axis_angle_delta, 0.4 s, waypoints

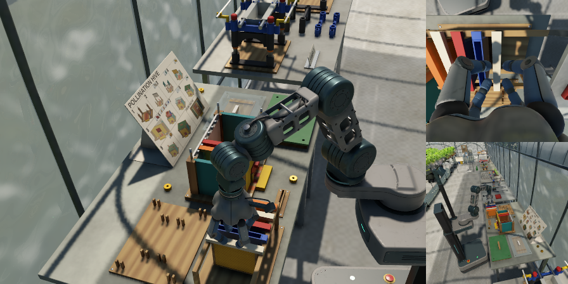R 546 203 156, 0 0 -100, 87 49 0, 39, tips 0 -29 157, 29 0 157, 0 29 157, -29 0 157. Base. Camera 485 931 1061, 10 -77 -62, -99 -7 -7

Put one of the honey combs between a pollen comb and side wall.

position: -0.1 0.0 -1.2; gripper: 3.2; thumb: 0.0 0.6 0.0; index: -0.5 0.0 0.0; middle: 0.0 -0.6 0.0; ring: 0.5 0.0 0.0
